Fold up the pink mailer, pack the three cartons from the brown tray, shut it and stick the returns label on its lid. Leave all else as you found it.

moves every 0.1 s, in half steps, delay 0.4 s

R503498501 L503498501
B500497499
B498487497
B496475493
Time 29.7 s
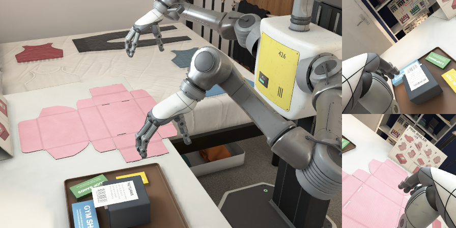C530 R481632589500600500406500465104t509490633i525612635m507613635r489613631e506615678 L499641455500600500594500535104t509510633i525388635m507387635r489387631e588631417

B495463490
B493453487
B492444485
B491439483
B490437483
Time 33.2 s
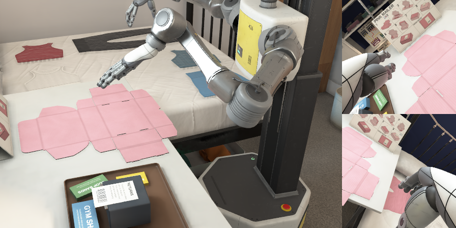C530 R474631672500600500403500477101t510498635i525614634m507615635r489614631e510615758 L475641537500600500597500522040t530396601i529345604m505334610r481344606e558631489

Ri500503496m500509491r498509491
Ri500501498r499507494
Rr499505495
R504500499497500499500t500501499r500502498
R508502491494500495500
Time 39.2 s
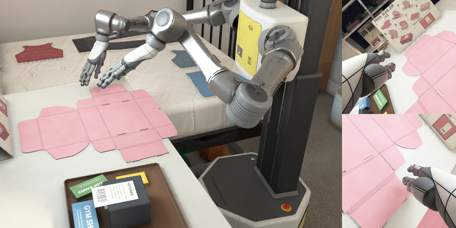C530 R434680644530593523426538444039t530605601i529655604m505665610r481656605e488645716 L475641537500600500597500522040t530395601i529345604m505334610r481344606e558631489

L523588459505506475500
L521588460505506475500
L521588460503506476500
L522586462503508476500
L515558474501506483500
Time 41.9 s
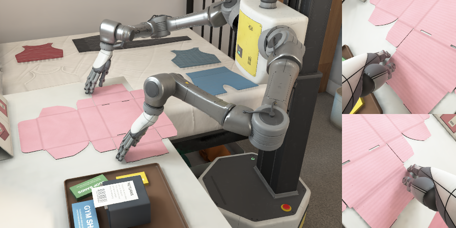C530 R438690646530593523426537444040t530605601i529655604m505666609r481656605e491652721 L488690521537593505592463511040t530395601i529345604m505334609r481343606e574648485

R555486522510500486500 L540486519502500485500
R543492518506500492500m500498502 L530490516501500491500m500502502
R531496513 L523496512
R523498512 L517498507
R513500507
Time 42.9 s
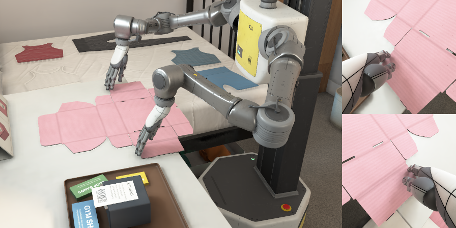C530 R458686654539587530431549448040t530605601i529655604m504666609r481656605e495651730 L502686528549587506586450511039t530395601i529345604m505335610r481343606e576644484

hold
Rm500498503 L503500501
Lm500500501
hold
Rm501498502
Lm500499499
Rm501499501 L503500501m501500500
R503496501m501498502 L503496501m500499499
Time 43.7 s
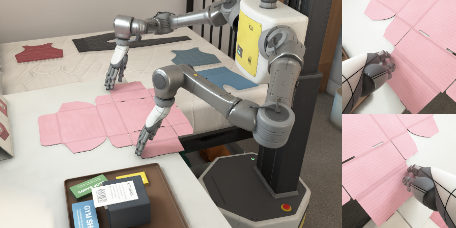C530 R458686654539587530431549448039t530605601i529655604m504666610r481656605e495651730 L502686528549587506586450511040t530395601i529345604m505334610r481343606e576644484

R503488501e499486496 L503486501e496486501
R503474501e499470496 L503472501m500501501e496472501
R503458501m499500500e499460496 L503458501m500499498e496460501
R503448501m499501499e496454495 L503450501m500499498e494456502
R501444502e496452495 L501442502m500500499e494454502
R501448502m500501499e497452497 L501446502m500501501e494454502
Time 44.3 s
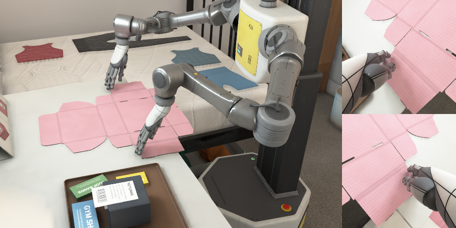C530 R458685654540587530431550448039t530605601i529655604m505664612r481656605e495650730 L502685528550587506586450511040t530395601i529345604m505333610r481343606e576643484

R503454501m500501499e497456497 L501452502e494458502
R503460501e499462496 L502460499e496464501
R501460502e499462496 L502460499e496464501
R500458500e498462494 L501458502e496462501
R503458501e499460496 L501458502e494462502
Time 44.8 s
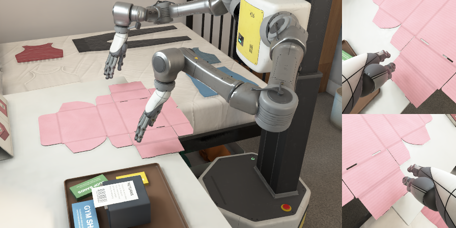C530 R458671654540587530431550448039t530605601i529655604m505665611r481656605e495637730 L502671528550587506586450510040t530395601i529345604m505334609r481343606e576631484

R503458501e499460496 L503458501e496462501
R503460501e499460496 L503460501e496462501
R503458501e499460496 L503458501e496462501
R503460501e499462496 L501460502e495464504
R501468502e501466496 L503468501e497468503
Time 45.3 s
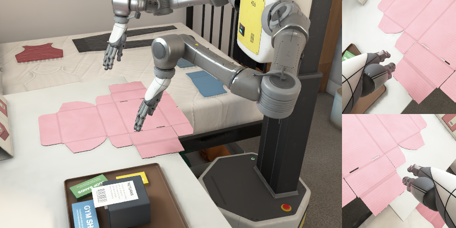C530 R458661654540587530431550448039t530605601i529655604m505666610r481656605e495627730 L502661528550587506586450511040t530395601i529345604m505334610r481343606e576620484

R501482502e501478496 L503482501e497480503
R503494501
hold
hold
hold
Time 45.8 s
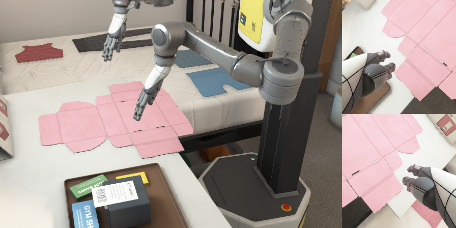C530 R458651654540587530431550448039t530605601i529655604m505666610r481656605e495616730 L502651528550587506586450511040t530395601i529345604m505334610r481343606e576609484

hold
R529520487492492509500 L500506485499510509500
R554544471485484519500 L494518468498522515500
R567556460480480523500 L492526461499528517500
R566558458477480522500 L488528462500530519500
R561562454477480520500 L482532464502530520500
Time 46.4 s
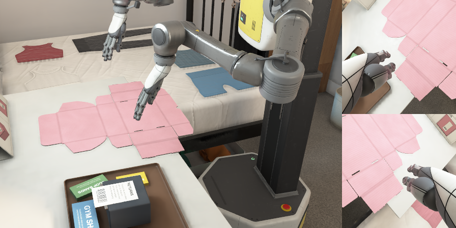C530 R458651654540587530431550448039t530605601i529655604m505666610r481656605e495615730 L502651528550587506586450510040t530395601i529345604m505334610r481343606e576608484

R556562451479482519500 L478534465502530520500
R550564446480482517500 L477538467503530518500
R546564439480484515500 L473540469503530518500
R540566435480484515500 L473540473505528517500
R537566432480486515500 L474536477505526515500
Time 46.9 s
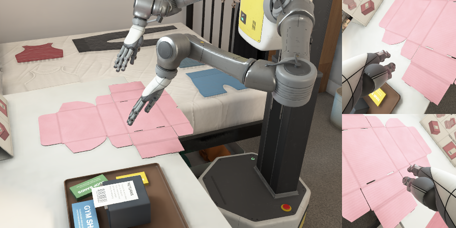C530 R472666643518597519434526429039t530605601i529655604m505666610r481656605e505630735 L498659518536593496592464488040t530395601i529345604m505334610r481343606e585610482

R535566430481486512500 L474534479504526513500
R533566431481486512500 L471534482506526513500
R531562432482488510500 L467538483507526515500
R529556438484490509500 L463542482507528515500
R518538459489494506500 L459546484509530514500
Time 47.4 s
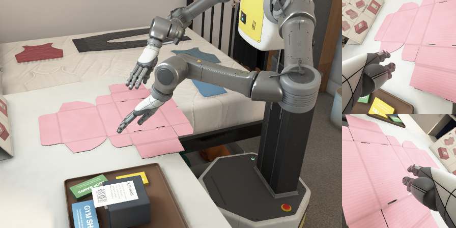C530 R483683626502600503444503418039t530605601i529655604m505666610r481656605e516649730 L490670509520598492590478462040t530395601i529345604m505334610r481343606e588615483

R509520481495496504500 L455548485511532513500
L452552486510532512500
R503502501498500501500 L446554488508532512500
L441558491507532510500
L441556498509532510500
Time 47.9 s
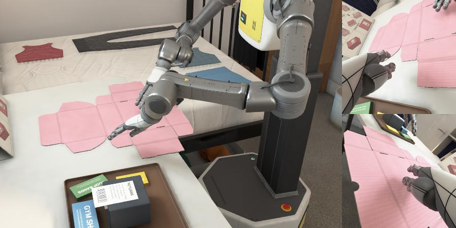C530 R490698609494599489453488413039t530605601i529655604m505666610r481656605e526662721 L480681504507600496579492439040t530395601i529345604m505334610r481343606e582622486

L463534503506520506500
R501498502 L489510504
hold
hold
hold
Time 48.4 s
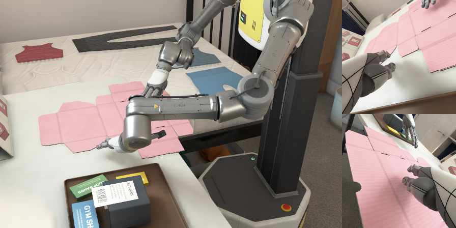C530 R491699608493599488453486413039t530605601i529655604m505666610r481656605e527663721 L465697501497600506557507418040t530395601i529345604m505334610r481343606e559630499

hold
hold
R501498504 L501496502
hold
R501498504
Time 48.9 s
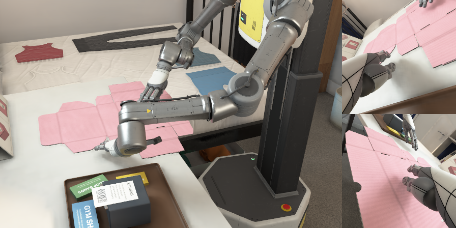C530 R491699608493599488453486413039t530605601i529655604m505666610r481656605e527663721 L463698501496600507554508417040t530395601i529345604m505334610r481343606e556630501

hold
hold
R501514502 L501500504
R501530502 L499500504
R501532502 L497500505
R499522503 L497500505
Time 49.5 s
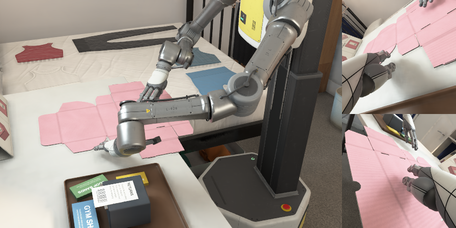C530 R490699608494599488453486413039t530605601i529655604m505666610r481656605e527663721 L463698501496600507555508417040t530395601i529345604m505334610r481343606e556630502

R499516504497502505500 L499502504
R499516503497502511500 L499502504
R499516503497502516500 L499502504501500502500
R498514501496500520500 L499502503
R496512501495500523500 L499502503
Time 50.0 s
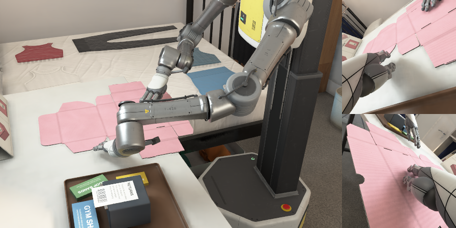C530 R490704608494599487453486413037t531607598i529655604m505666610r481656605e529665721 L462699502496600507555508417040t530395601i529345604m505334610r481343606e555630502

R498510501495500525500 L497502505502502499500
R498508501497500518500t498494507
R501506502t498494508 L501498502500500500500
Rt498492510
Rt498492510
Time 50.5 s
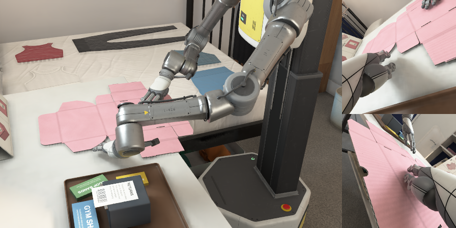C530 R489707608478596481456473414035t532609595i529655604m505666610r481656605e539670721 L461700502495600507554508417040t530395601i529345604m505334610r481343606e554630504

Rt497490512
L501496504
Rt497490512
Rt497489512
Rt497489512
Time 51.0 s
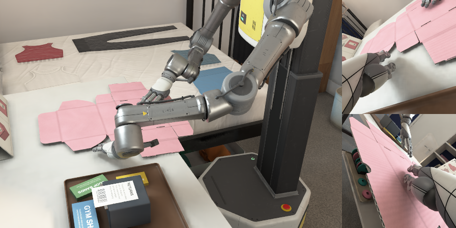C530 R488707607471593479458468415036t532608596i529655604m505666610r481656605e543672721 L461701502496600508554509416040t530395601i529345604m505334610r481343606e553630504

hold
Rt497490510
Rm500499501
hold
Rt497489511 L493500519
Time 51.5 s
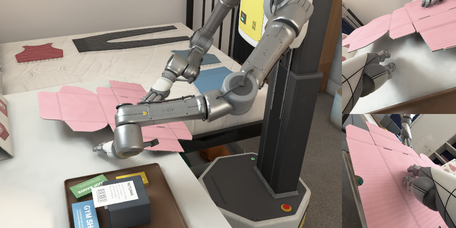C530 R488707607471593479458468415039t531605600i529655604m505666609r481656605e543672721 L461701502496600508554509416040t530395601i529345604m505334610r481343606e553630504

Rt497489512 L477502553503500501500
Rt497488513 L466504578503500503500
Rt498492509 L464502580503500503500
R500506506503500497500t498491509 L470502564506500505500
R499506504504500492500t498493507 L473500548506500505500
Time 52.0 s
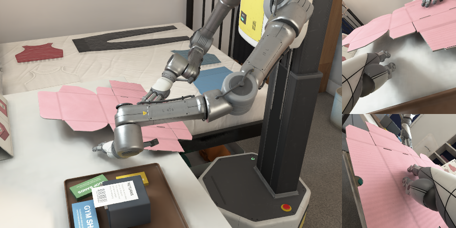C530 R488707607471593479459468415041t530604601i529655604m505666610r481656605e543672721 L461701504496600508554509416040t530395601i529345604m505334610r481343606e553631505

R499502504506502486500 L479496534506500505500
R500500506508502479500t498492508m500498502 L483492524508500504500
R502498506511500476500 L484490516508500506500
R502496506512500473500m500497503 L485488513506500506500
R505496503517504476500t499494506m500497504e439470486 L491486511
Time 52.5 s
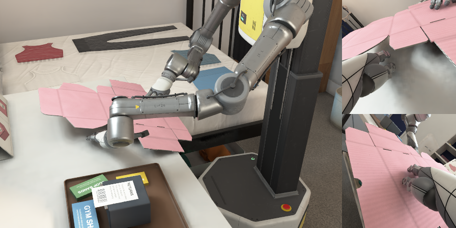C530 R489707607473594478458468415041t530603603i529655604m505666609r481656605e542671722 L452702521493599512554514417040t530395601i529345604m505334610r481343606e548634511

R513494500525508480500t499494506 L499486509503500501500
R518492497531514480500 L502486508
R522490491534520481500m500494507r500497504 L506488506i501500500
R524490488536522480500t500499501r500496505 L508486506
R524492488535524478500t502507493r501495506 L509486508i501499499e507496489
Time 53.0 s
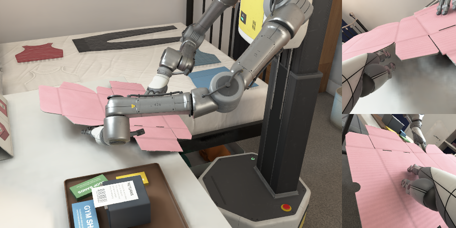C530 R490704608490598484453481414045t529601605i529655604m505668607r481658603e531665722 L447700525489598517553521418039t530395601i528345605m505334610r481343606e545635514

R522494491533522479500t502508491m501492510 L512478517503500503500e517498482
R518498492529518480500t502507493m501491512 L517464528508500506500
R514504498524514484500m501489513r501495506 L524456536508504506500
R509510501519508486500m502489514r501494506 L529452539503510501500i502498497
R504514505m502488515 L529452539495516497500
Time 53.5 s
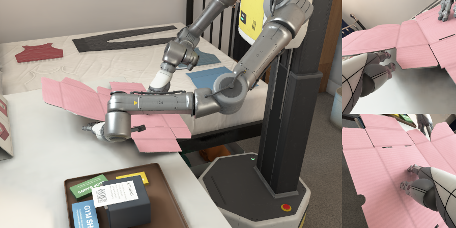C530 R495699606502600506437505422049t529598609i529655604m504672602r480659602e524665708 L448697527489598518553521418039t530395601i528346605m505334610r481343606e548635512

Rm503486516r501495505 L528456535485522492500i503498497
R502514508m503484518r501495505 L530464530477524488500i503498498
Rm503483519r501495505 L534472527471520488500
Rm502484518r500498503 L532480528467516487500
Rm501483518r500499501 L529486531464512486500
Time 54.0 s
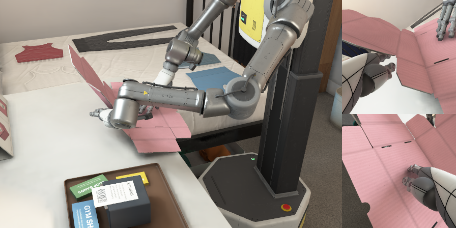C530 R498696604507599515430516431043t530604601i529655604m503672601r481656605e522665700 L454687535489597521548524416039t530395601i528346605m505334610r481343606e556634505

Rm501481519r500500501 L525490538467508487500i501499499
Rr499500500 L525494540472506490500i500501500
Rm501481519 L529500539481504493500i499502502
Rm501480519 L533506538491502497500i498502502
Rr499501499 L537516532
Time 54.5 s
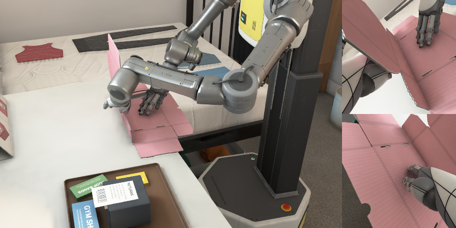C530 R498697604508598516430517431041t530604601i529655604m505669606r482653609e522665699 L463681541502600495535495406041t530396601i530344603m505334610r481343606e553627502

Rm501479520r500502498 L537522524t500499499
Rm501478520r500503497 L533528517t500499499
L527530512t500499499i502500500
Rm502477520 L519526509i503500500
Rm502477520
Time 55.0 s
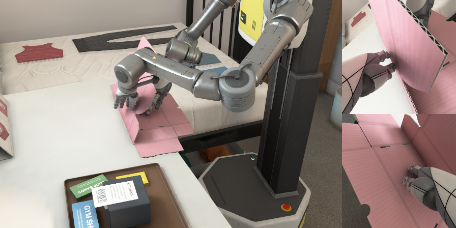C530 R498697604508598516430517430041t530604601i529655604m505668607r481654609e522665699 L470682550507598481532479408040t530396602i528345605m505334610r481343606e553627502

Rm502478520 L500502500t500501501i504501502
Rm502478519 L487482492i505502502
L472470484
L456470480i504500500
L446476481i502501501
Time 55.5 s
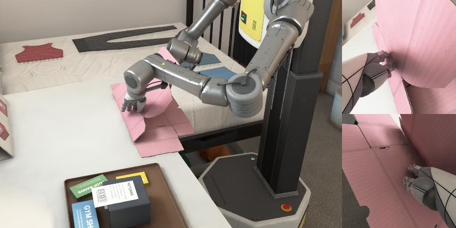C530 R498696604508598516430516430040t530604601i529655604m504666609r481656606e522665699 L476687552506598482533481407039t531394600i526344603m505334610r481343606e557630501

L441486481i501502502
Rm501478519 L450500476498494501500
L473512460498480501500i499500500
L497522442499472503500i498499499
L515528422499476503500
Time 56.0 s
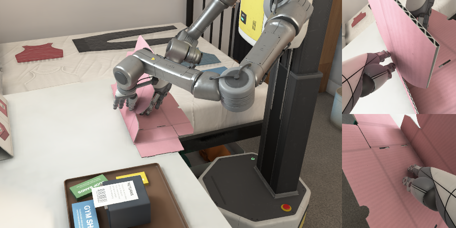C530 R498696604507599515430516430040t530604601i529655604m505666610r481656606e522665699 L467681548507598481532480407040t530396601i531344603m505334610r481343606e550626504

Rm501478520 L526528408501484502500
L530526401500490500500
L531522404500500500500e530490474
Rm502478519 L526516408503512503500
Rm502479519 L526508429503516503500
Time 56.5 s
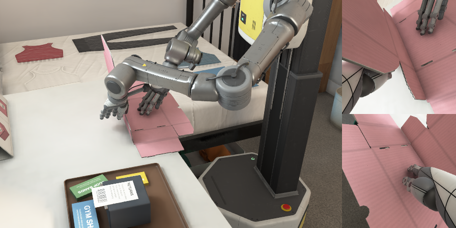C530 R498696604507599515430516430040t530604601i529655604m504666610r481656606e522665699 L462685535510598482546479414039t530395601i529345605m505334610r481343606e551626503

Rm502479518 L534494468503516501500
Rm502479518 L542478506500514500500
L548468531500510500500
Rm502479518 L545468551500510500500
L539472565500510500500
